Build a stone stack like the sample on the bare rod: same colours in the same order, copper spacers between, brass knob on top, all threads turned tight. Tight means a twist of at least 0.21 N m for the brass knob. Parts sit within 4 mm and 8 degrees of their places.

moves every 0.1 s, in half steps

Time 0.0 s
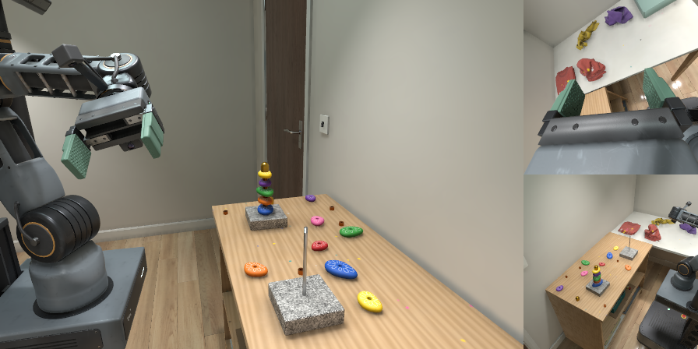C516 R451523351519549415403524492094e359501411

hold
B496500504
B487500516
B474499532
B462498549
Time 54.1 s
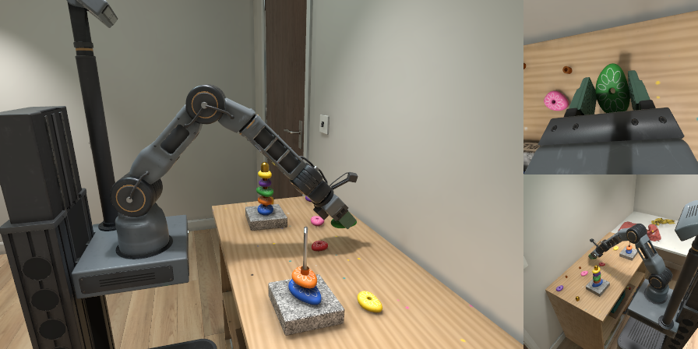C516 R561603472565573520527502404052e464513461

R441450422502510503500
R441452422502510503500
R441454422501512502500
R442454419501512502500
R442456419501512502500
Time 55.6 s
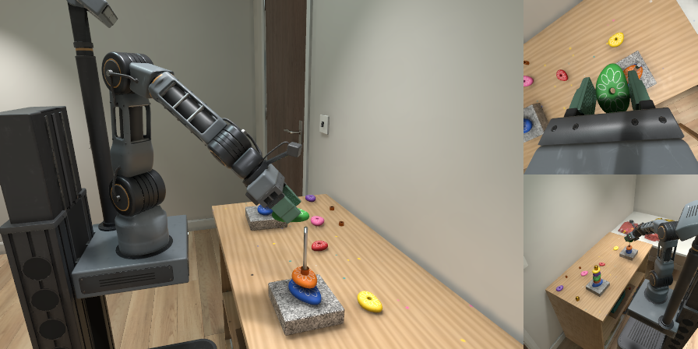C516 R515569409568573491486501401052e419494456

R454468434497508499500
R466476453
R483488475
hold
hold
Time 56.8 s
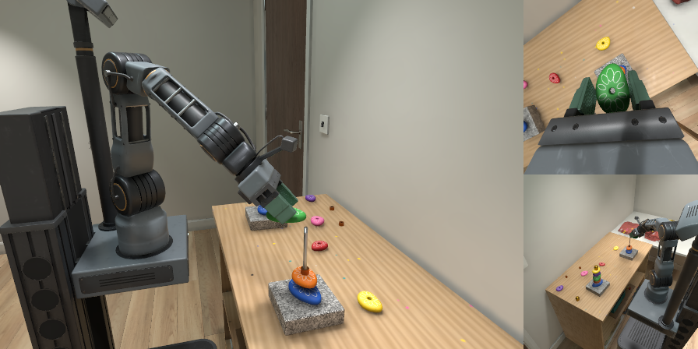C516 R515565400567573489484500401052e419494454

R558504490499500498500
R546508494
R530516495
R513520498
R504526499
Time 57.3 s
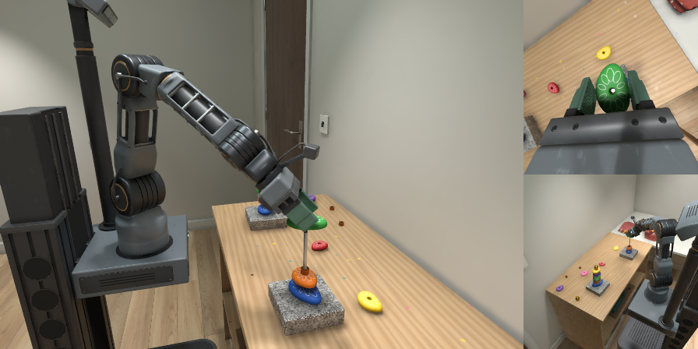C516 R524569399568572489484500401052e427496449

R500544500
R500560500
R498576501
R498582501
R500572500
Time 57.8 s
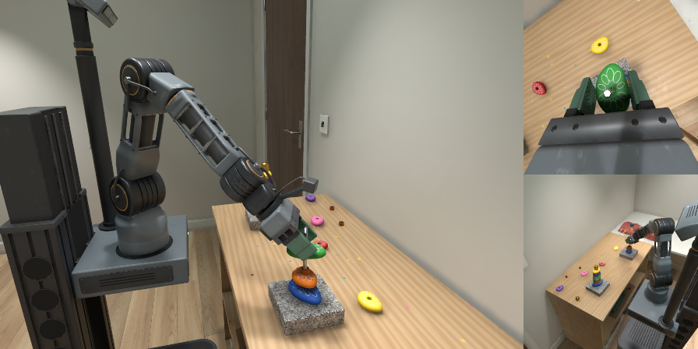C516 R524587399568572489484500401052e434498444

R499550498
R497530499
R500522500
R500510500
hold
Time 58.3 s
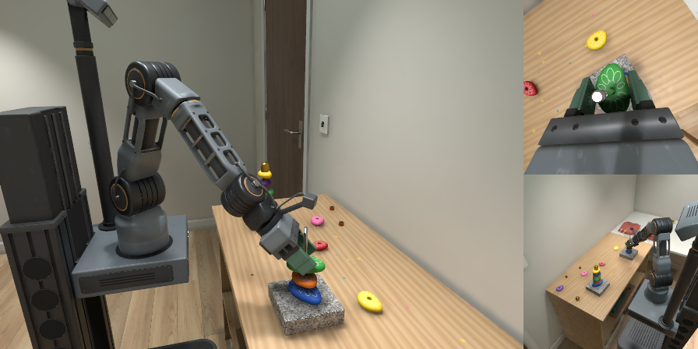C516 R524592399569572489484500401052e438500441

R500504500501500502500
hold
hold
R500504500500500500515
hold
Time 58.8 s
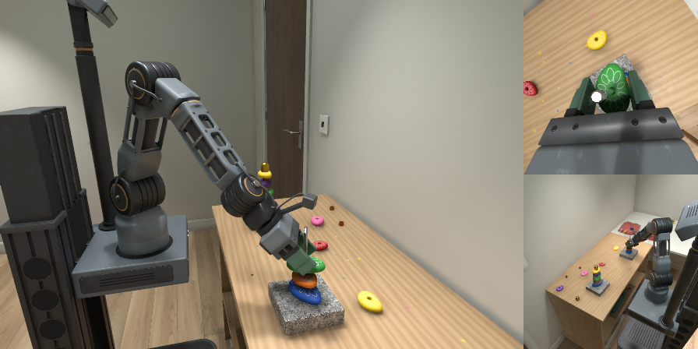C516 R524592399569572489484500401052e438500441

hold
hold
hold
hold
R497498502
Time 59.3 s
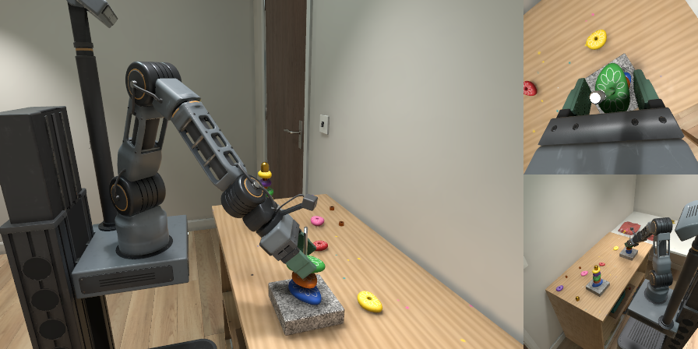C516 R524593399568572489484500401067e438500441

R483492504
R464480507
R448456515
R443436526500500500470
R462428547499496498500
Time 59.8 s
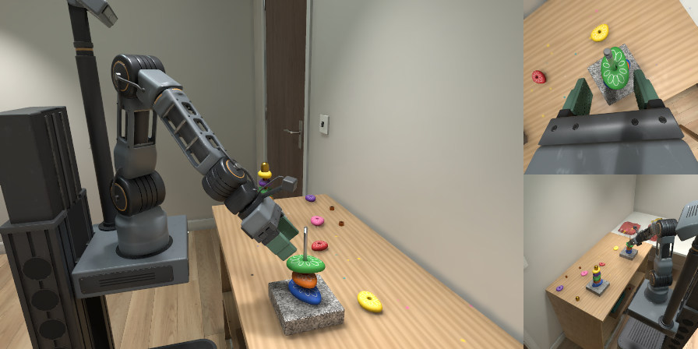C516 R513583403569572489484500401067e427496448

R491432566499490498500
R525454584499480498500
R547474593499472498500
R558494596500466500500
R561506596504464502500
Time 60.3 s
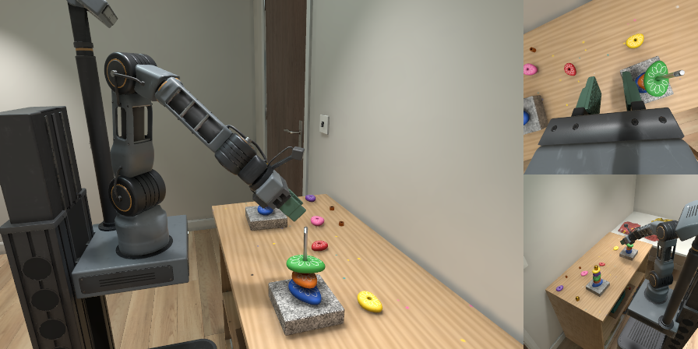C516 R520574423570571501502499400037e421494455

R560516595505462504500
R558522596503462505500
R557524597503464505500
R552526597503466505500
R550528597503466505500
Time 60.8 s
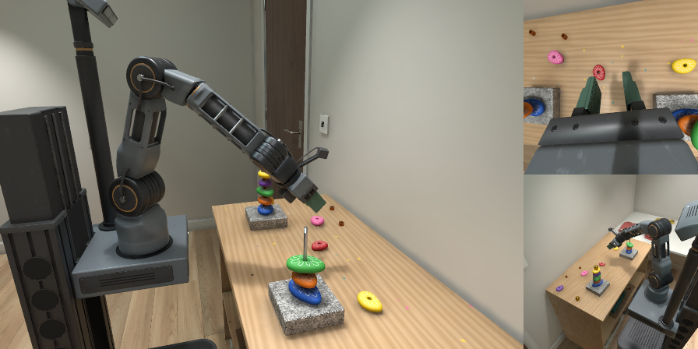C516 R535580448563574524534503406037e434497454

R548528595503466505500
R548530598503466505500
R545530597502468503500
R542532599501468502500
R540532601501468502500
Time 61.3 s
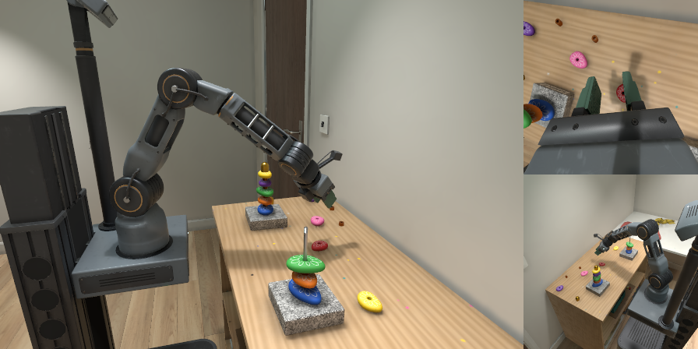C516 R547588475549576543561506421037e450503457

R540532601501470502500
R537534600501470502500
R535534599503470501500
R533534601502470499500
R533532601501472497500
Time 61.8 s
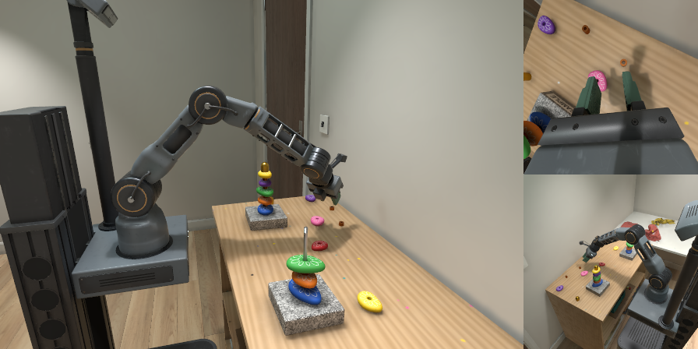C516 R556596498536576554578507438037e465514464

R531534602501472497500
R528532601502472496500
R527534599503474493500
R527532599502476492500
R525532596503478491500
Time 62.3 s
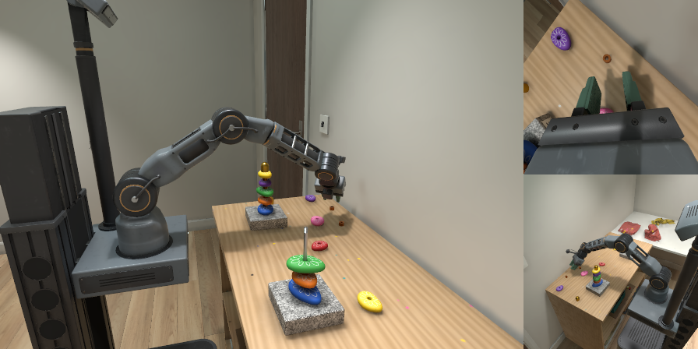C516 R564605527524574562592503461037e477529475

R521526579504484492500
R513518556503490493500
R507508529
hold
hold
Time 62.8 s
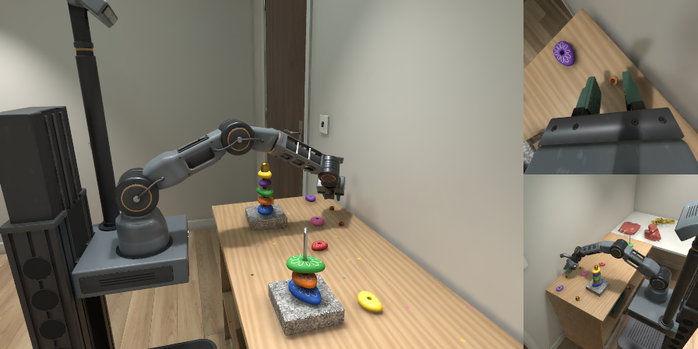C516 R566608537523573565594501466037e480538481

R502500499
hold
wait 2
R503516508500498500500
R504532514
R506544520
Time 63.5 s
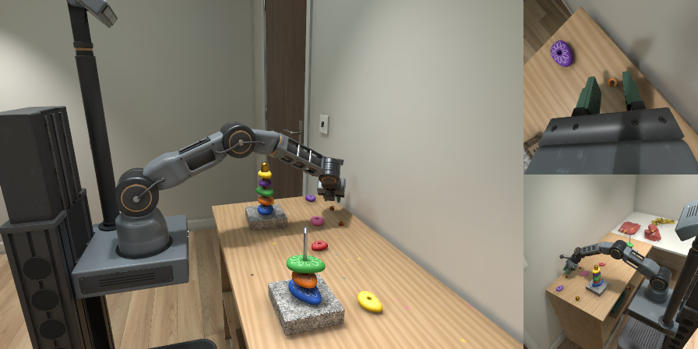C516 R567612538522573565594501467037e481541482

R506540520
R504536517
R503528512
hold
R501504502
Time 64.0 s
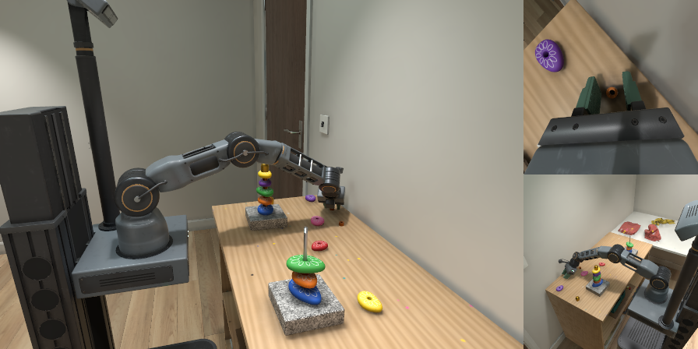C516 R568620542522573565594501467037e483548484

hold
R500500500500500500464
hold
hold
hold
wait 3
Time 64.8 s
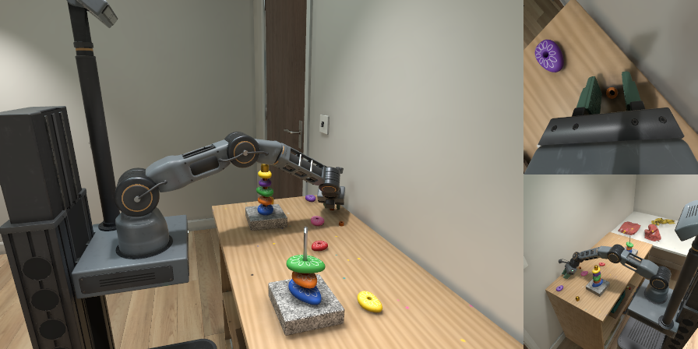C516 R568620542522573565594501467031e483548484

hold
hold
hold
hold
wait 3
R493482490
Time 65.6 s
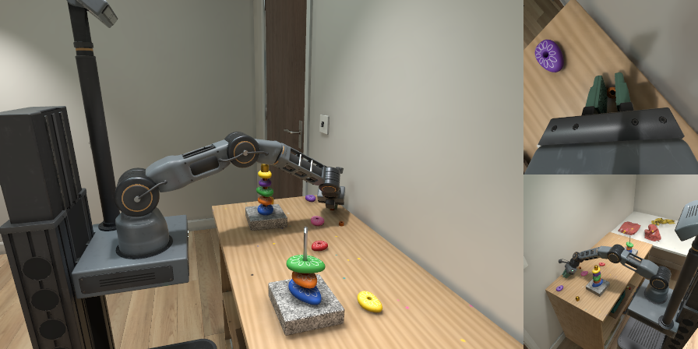C516 R568620542522573565594501467017e483548484

R487464477499502503500
R474448453499508506500
R461448430497512509500
R452448417496516512500
R452454409494518513500
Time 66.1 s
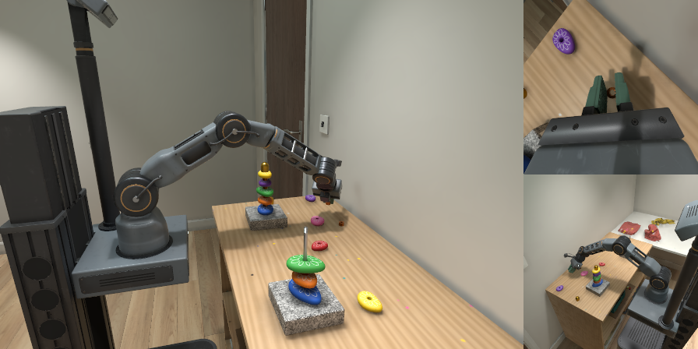C516 R560608528523575562591505460017e476530477

R454458408494520513500
R453460407495522511500
R454462406497524509500
R455464403496526508500
R458466401496528508500
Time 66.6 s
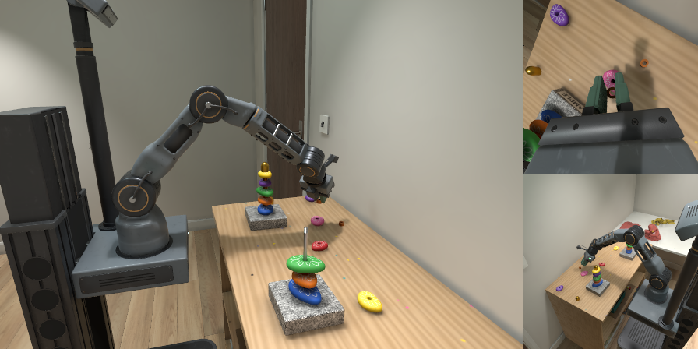C516 R548597504529579554580511442017e463512467

R460464399496528505500
R463466400498528504500
R463468400498528501500
R463468397498530501500
R465466396497532499500
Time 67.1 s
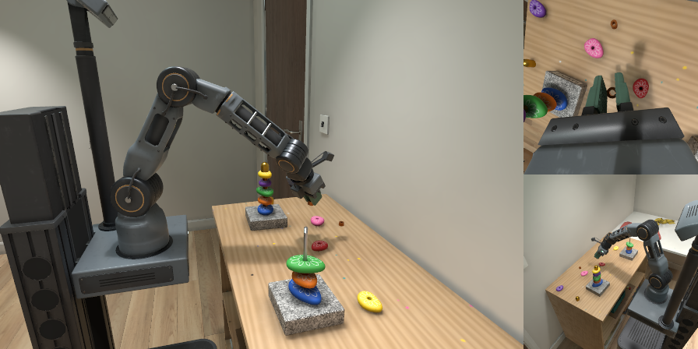C516 R539589481538581545565511425017e447501459

R468468397496534498500
R469468396496534498500
R470468393498534497500
R472468392497534495500
R474468392497534495500
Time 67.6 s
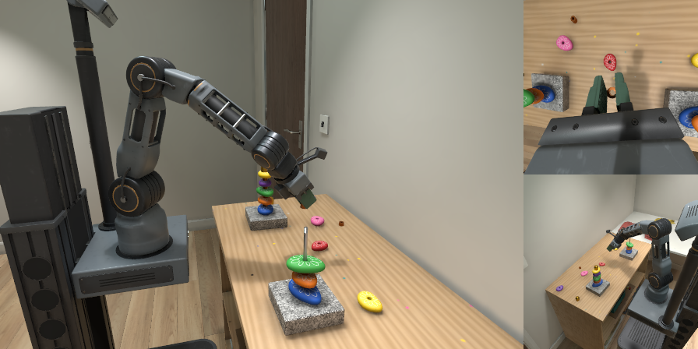C516 R530580451553580528537508408017e432496455

R476468391497536495500
R478470390497536492500
R479470389496536491500
R481468388494536492500
R483468387496534493500
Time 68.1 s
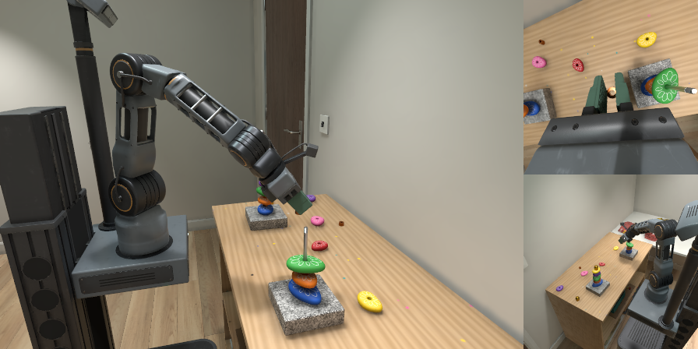C516 R524572423564577508507504400017e424495454

R483468387496532493500
R486470392496530493500
R490476413496524493500
R494482437495516496500
R497490466496508498500
